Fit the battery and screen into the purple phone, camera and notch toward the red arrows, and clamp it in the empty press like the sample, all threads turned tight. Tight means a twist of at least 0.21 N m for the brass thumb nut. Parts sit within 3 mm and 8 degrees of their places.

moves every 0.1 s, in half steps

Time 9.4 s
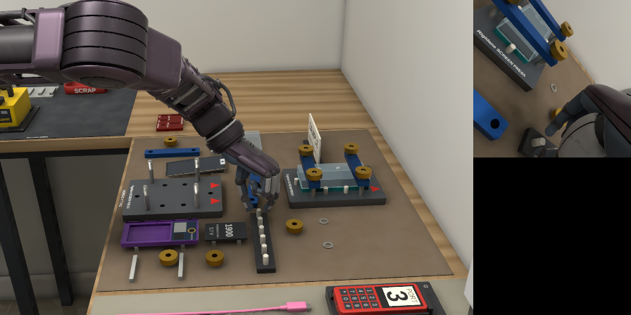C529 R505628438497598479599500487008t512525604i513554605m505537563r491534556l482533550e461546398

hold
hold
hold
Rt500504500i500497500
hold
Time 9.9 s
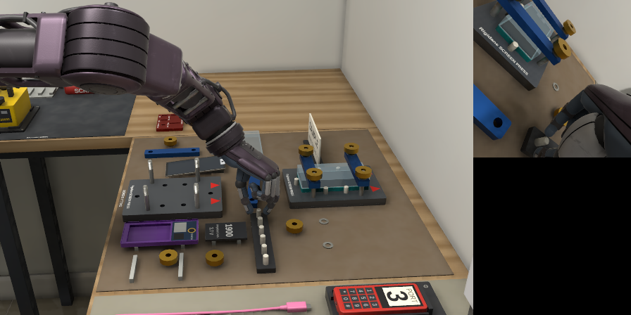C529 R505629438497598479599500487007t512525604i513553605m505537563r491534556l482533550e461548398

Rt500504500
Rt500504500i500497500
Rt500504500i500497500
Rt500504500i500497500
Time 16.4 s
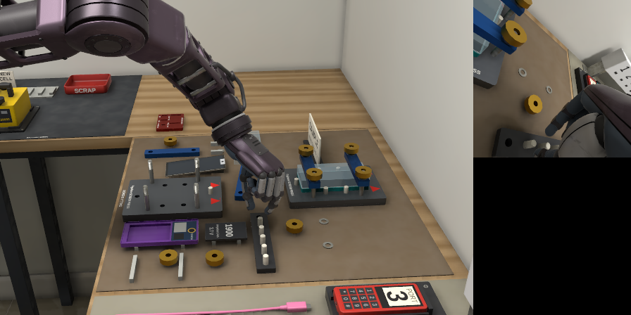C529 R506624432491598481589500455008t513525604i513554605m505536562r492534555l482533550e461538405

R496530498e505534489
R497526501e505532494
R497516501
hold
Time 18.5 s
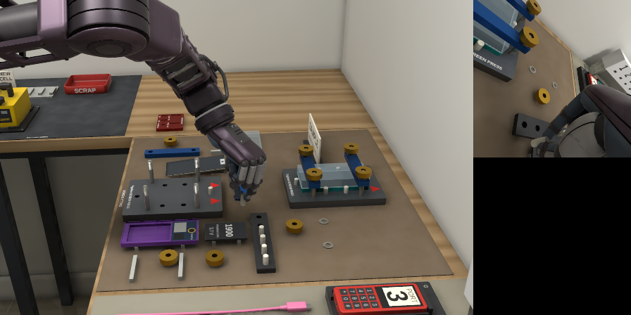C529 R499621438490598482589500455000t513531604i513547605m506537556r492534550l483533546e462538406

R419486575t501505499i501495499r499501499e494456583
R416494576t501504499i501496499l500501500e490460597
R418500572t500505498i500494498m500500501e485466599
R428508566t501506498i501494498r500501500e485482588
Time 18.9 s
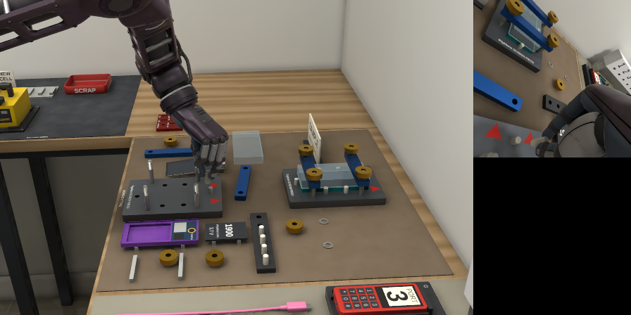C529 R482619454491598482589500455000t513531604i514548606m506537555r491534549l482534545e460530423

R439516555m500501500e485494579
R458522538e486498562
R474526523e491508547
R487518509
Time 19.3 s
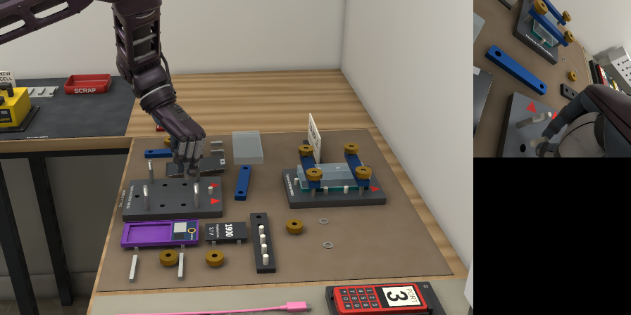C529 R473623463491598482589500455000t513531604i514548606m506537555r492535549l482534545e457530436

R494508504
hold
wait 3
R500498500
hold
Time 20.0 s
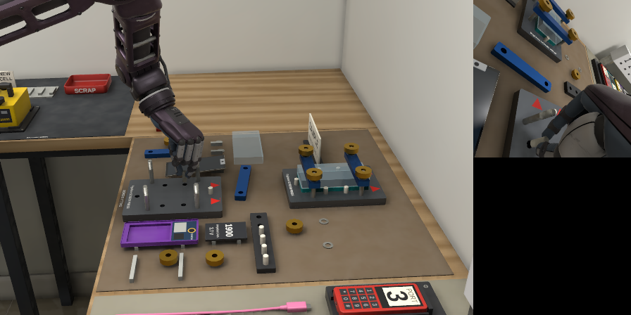C529 R473624463490598482589501455000t513531604i514548606m506538555r492535549l482534545e458530437

hold
hold
R496500503502500496500
R494504504503500495500
R495506502
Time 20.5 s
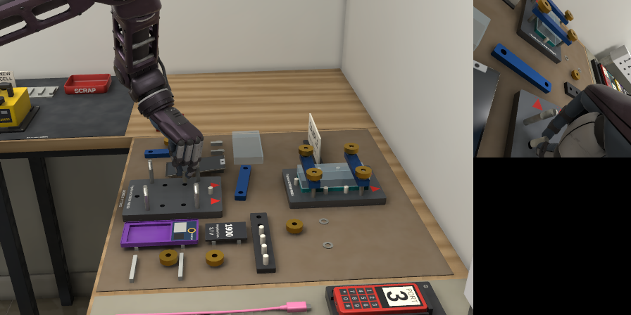C529 R473625463492598483589499455000t513531604i514548606m506538555r492535549l482534545e458531437

R496506498
R499504497
R499504497
hold
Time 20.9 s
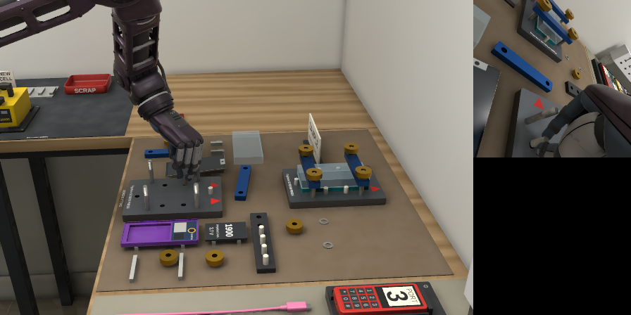C529 R473626463493598483589499455000t513531604i514548606m506538555r492535549l482534545e458531437

R497502501
R497502501
R497502501
R497502501
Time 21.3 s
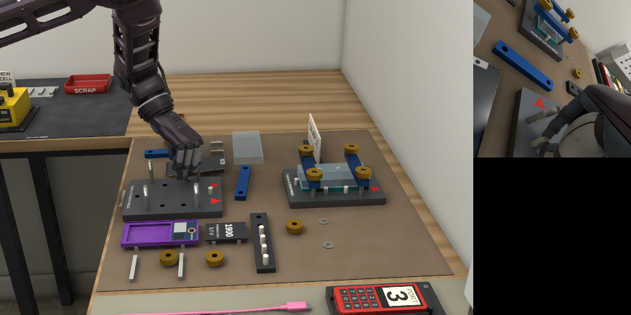C529 R473626463493598483589499455000t513531604i514548606m506538555r492535549l482534545e458532437

hold
hold
hold
R497502501
R497506501t500504499i500496499
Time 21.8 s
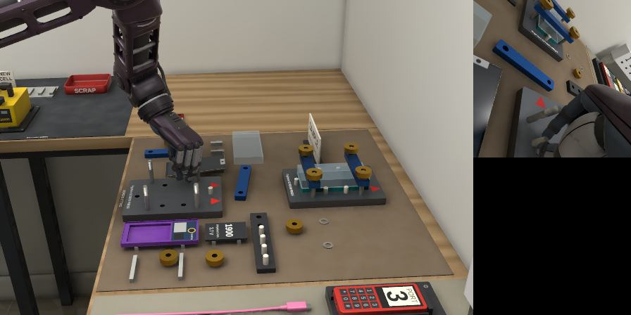C529 R473627463492598483589499455000t513531604i514548606m506538555r492535549l482534545e458532437

Rt500501500i500498500
Rt500499500i500501500
Rt500497500i500503500
Rt500495500i500505500
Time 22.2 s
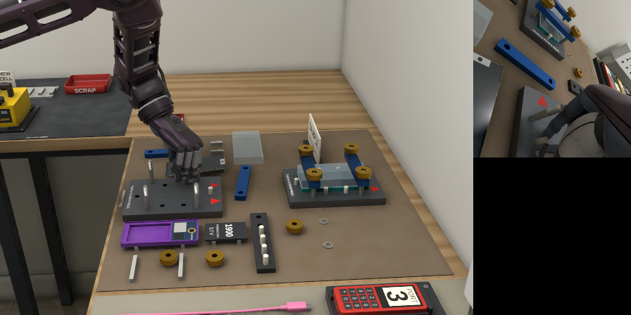C529 R473628463492598483589499455001t513529605i514549606m506538555r492535549l482534545e458533438

Ri500504500
Ri499503500m500499502r500500502l500500501
Rm500499503r500499504
Rl500500501
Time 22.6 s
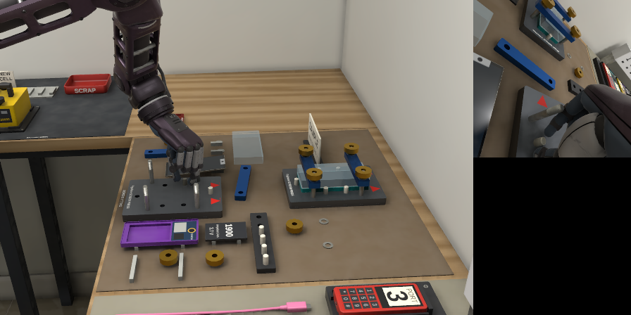C529 R473628463493598483589499455007t513525605i513553606m506537558r492534552l482534546e458533438

Rm500500502r500499504l500500501
R498496499t500499500m500500502r500500502l500500501
R502484496r500500502l500500501
R509468491500496500500m500500502l500500501
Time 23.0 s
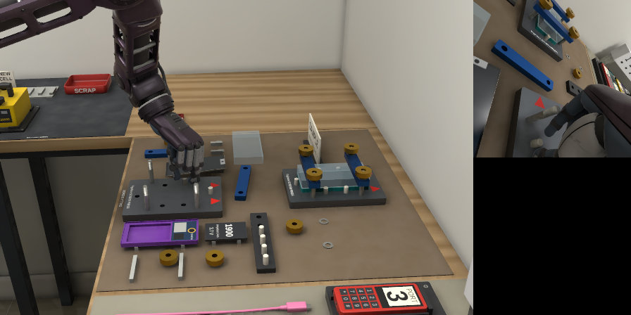C529 R473627462493598483589499455008t513525605i513554606m506536559r492534555l482534547e458532437

R528462469500486500500l500500501
R548464445498476499500m500500502l500500501e507476419
R566472425497470501500l501499503e512490380
R577480415499466502500e510512359
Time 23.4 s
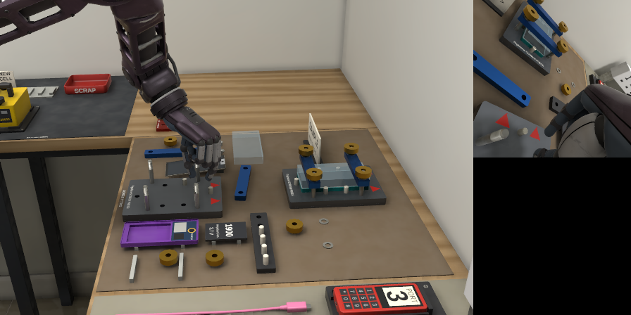C529 R483620451495598481595499470008t513524605i513554606m506536562r492534555l482533549e459528423

R582488408499462502500e502526349
R582496408498460499500e492534357
R577502415498462499500e484548369
R571510423498466499500e480560382
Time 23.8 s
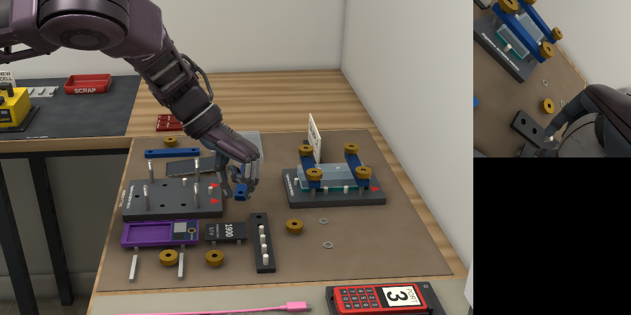C529 R499619434499598480600500495008t513524605i513554606m506536562r492534555l482533550e458534396

R556520438498474499500e481560412
R538526456498482499500e488550446
R518518480
R505506494
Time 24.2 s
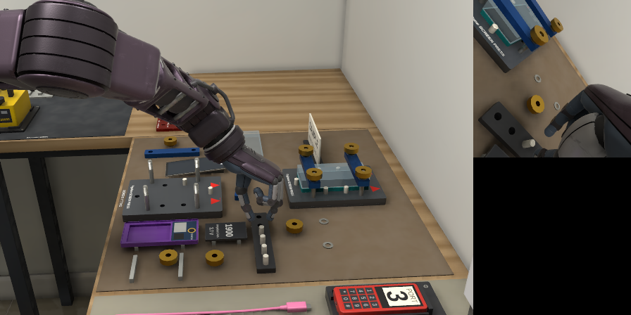C529 R506623426501598479600500505008t513524605i513554606m506536562r492534555l482533550e455543383

hold
hold
R497512501
R497522501e503522499
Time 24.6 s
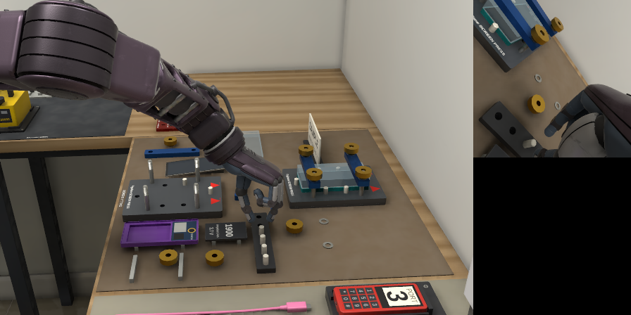C529 R506625426501598479600500505008t513524605i513554606m506536562r492534555l482533550e455543383

R496528503e502526496
R497524501e503526499
R499516502
hold
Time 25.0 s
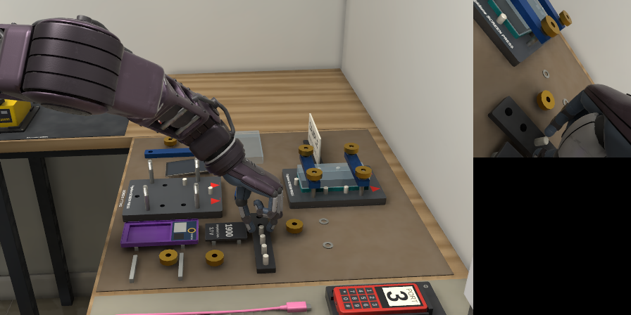C529 R506629426501598479600500505008t513524605i513554606m506536562r492534555l482533550e456548383

hold
Rt500505500i501493500
hold
Rt500505500i501493500
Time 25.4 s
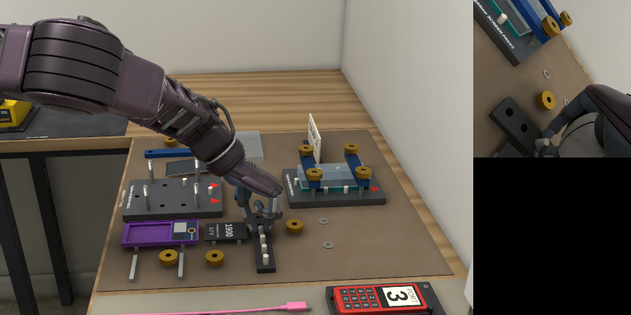C529 R506629426501598479600500505001t513528605i514548606m506536562r492534555l482533550e456548384

Rt500505500i501493499
Rt500502500i500497499
Rt501505498i501493497l500500499
Rt501510497i502489496m500500498r500500497l500500498
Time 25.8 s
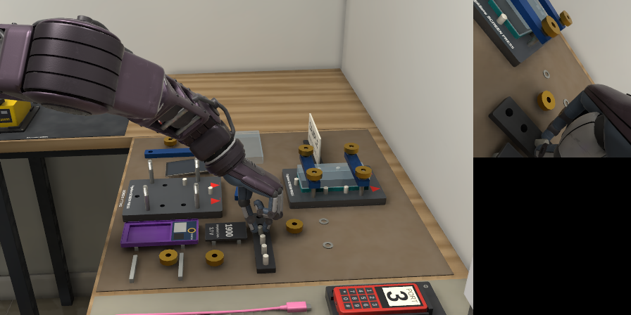C529 R506629426501598479600500505000t513529605i514546606m506536562r492534555l482533550e456548384

Rt501511496i502488496m500500497
R497496501t501511496l501500498
R497482501m500500497r500500498l501500498e493504486
R495464502500498500500i502487495r500500498e489504477
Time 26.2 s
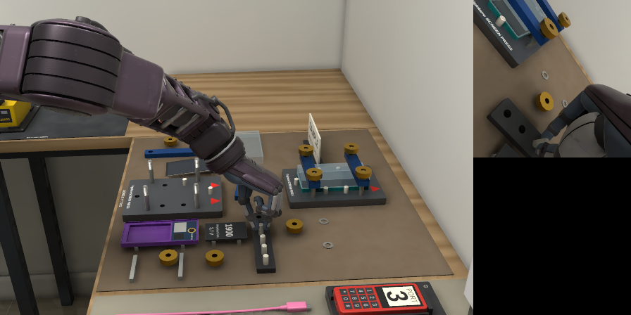C529 R506627426501598479600500505000t513531604i514546606m506537558r492534552l483533547e456548383

R488444507500494500500m500500497r500500498l500500498e484504468
R478432518500488500500
R461436532500478500500m500500497r500500498l500500498
R445446547500468500500
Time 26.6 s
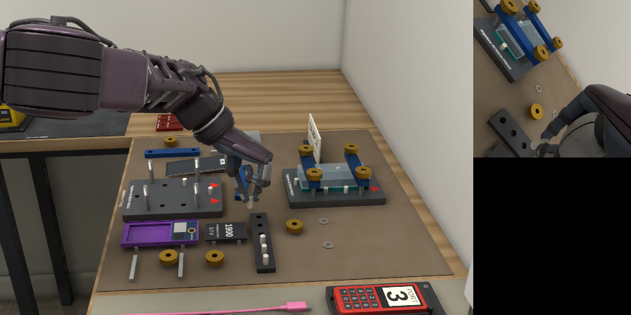C529 R502617429503598479599500513000t512530604i514545606m506537555r492534550l482533545e453547378

R433464555500462500500
R428478559500460500500t502510497i501489496m500501498r500501498l500501499
R428494559500460500500
R428502559500458500500e505496509
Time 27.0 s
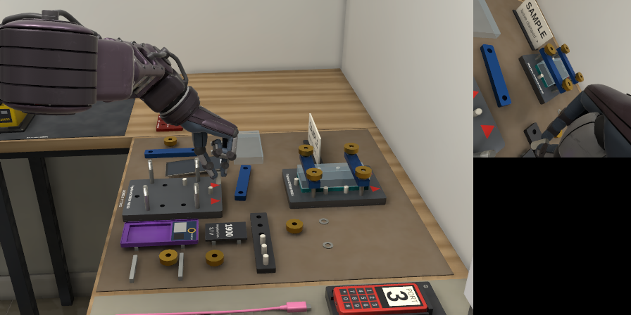C529 R488612442509598481591500541000t512530604i514546606m506537553r492534548l482534544e452545377

R428510559500458500500e509496518
R427514561500458500500
R427522561501460503500r499501499l500501499
R427528561501460503500
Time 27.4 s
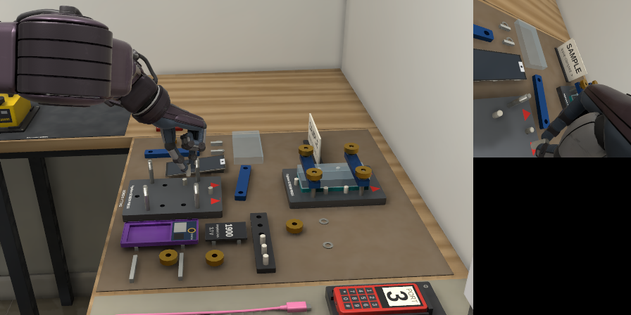C529 R475615453513598484577500564000t512530604i514546606m506538553r492535547l482535543e455545382

R432532556500462500500
R439536551500464500500e520516542
R454540538500472500500e516520532
R471536524502484501500e509530519
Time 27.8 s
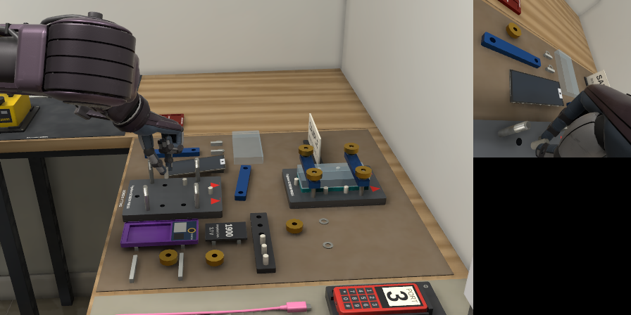C529 R464622462517598487561500579000t512530604i514546606m506538553r491535547l482535543e459549390

R486524511e504528502
R494510504500498500500
hold
hold
hold
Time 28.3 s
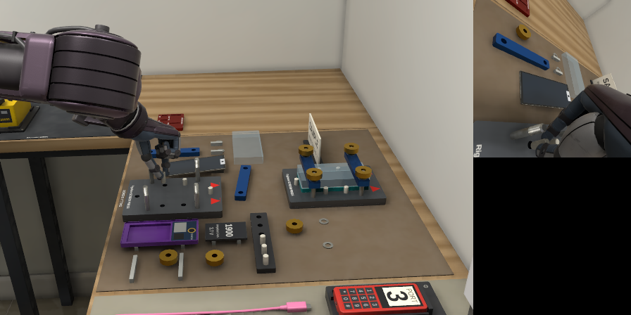C529 R463624463517598487560500580000t512530604i514546606m506538553r491535547l482535543e459552390

R497500501506500501500
R496504500510500498500
R496506498
R500506500504500500500
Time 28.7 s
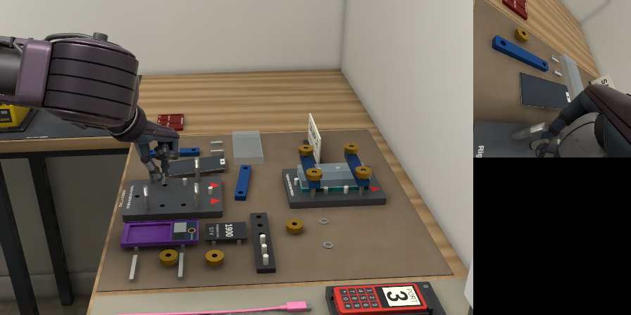C529 R463625463518598492560496580000t512530604i514546606m506538553r491535547l482535543e459554388

R504504502
R503504504
hold
R497502501
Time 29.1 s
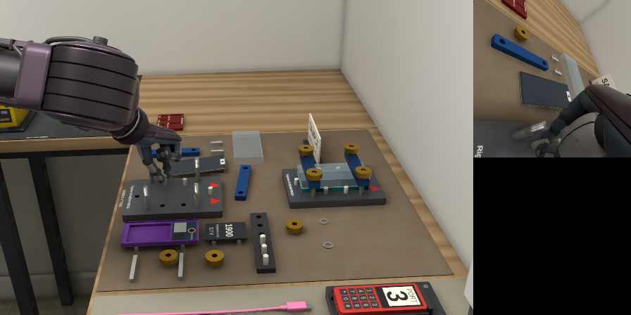C529 R464626463517598492560496580000t512530604i514546606m506538553r491535547l482535543e458555388

R497502501
hold
R499502502
hold
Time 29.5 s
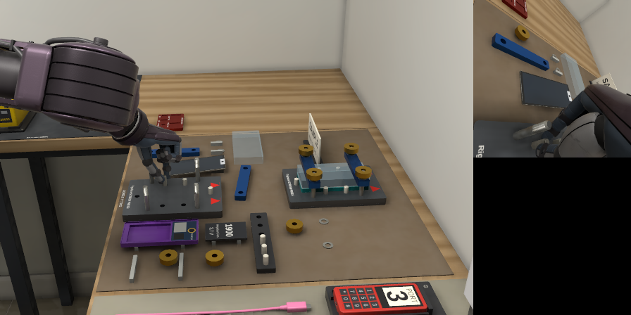C529 R464626463517598492560496580000t512530604i514546606m506538553r491535547l482535543e458555388

hold
hold
R497504501
R497506501t502508498i502491497r500501500
R497506501t501503499i501497499
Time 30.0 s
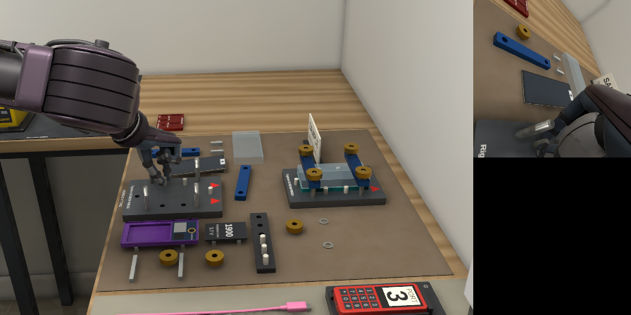C529 R464627463517598492560496580000t513530604i514546606m506538553r491536547l482535543e458556388

Rt500499500i500501500r500499500
Rt500497500i499503500r500499500
Rt500495500i499505500
Rt500493500i499508499m500499504r500500503l500499501
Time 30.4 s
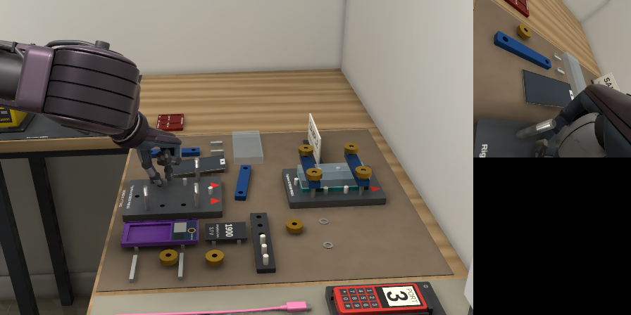C529 R464628463517598492560496580003t512527604i513549606m506538553r491535547l482535543e459556388

Rt500497500i499506499r500499503l500498505
Rt500501500i499503499m500499507r500499506l500499503
R500496500t500501500i500501500
R501478498m500501503l501500501
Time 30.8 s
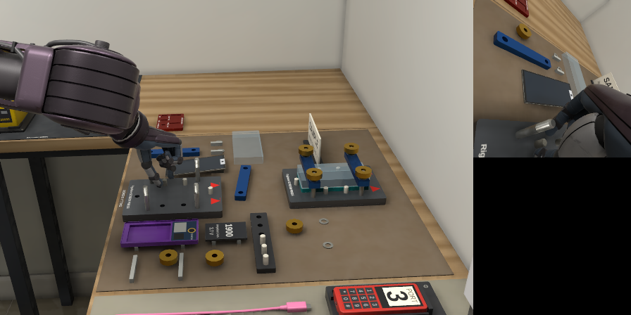C529 R464627463517598492560496580008t512525604i513554605m506536560r492534553l482534546e458556388

R504458495m500500502r500500502
R517444482498498499500r500500502
R536442466498496499500m499500502l500500501
R554452446498494499500l500500501e457474422
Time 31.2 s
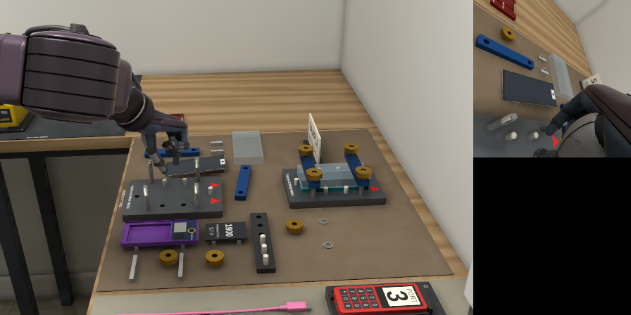C529 R468617458517598492558496581008t512524604i513555605m505536561r492534555l482533548e456550382

R566462434498492499500l500500501e449488416
R574476426497490501500l500500501e447504420
R580484423497490501500l500500501e451508435
R580494423497490501500l500500501e459512450
